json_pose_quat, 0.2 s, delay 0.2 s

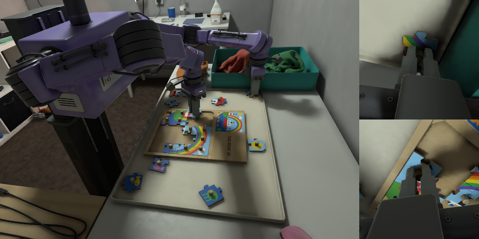R 364 100 33, -1 0 -100, 76 -65 -1, 11. L 583 304 26, 0 0 -100, -21 98 0, 12. Base. Camera 575 -615 534, -29 76 -58, 95 29 -10
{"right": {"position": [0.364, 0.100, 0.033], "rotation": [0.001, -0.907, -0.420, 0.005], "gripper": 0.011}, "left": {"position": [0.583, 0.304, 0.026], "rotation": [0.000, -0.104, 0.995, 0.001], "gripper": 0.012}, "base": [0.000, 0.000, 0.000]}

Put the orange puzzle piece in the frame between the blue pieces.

{"right": {"position": [0.364, 0.100, 0.028], "rotation": [0.001, -0.907, -0.420, 0.004], "gripper": 0.007}, "left": {"position": [0.583, 0.304, 0.025], "rotation": [0.001, -0.105, 0.995, 0.002], "gripper": 0.007}}
